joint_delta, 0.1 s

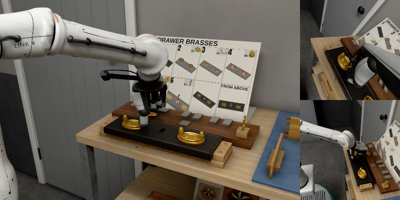R joints 13 -5 113 19 57 -78, 563 -1 51, 0 0 -100, 85 53 0, 0, tips 23 51 154, 26 80 157, 9 63 99, -14 59 88, -31 58 80. Torso joints 308. Base. Camera -158 -458 471, 80 47 -37, 50 -87 -3

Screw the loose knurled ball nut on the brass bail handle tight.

R500499501500498502505t502495500i499505500m500500500r500500500l501500500 B500500500
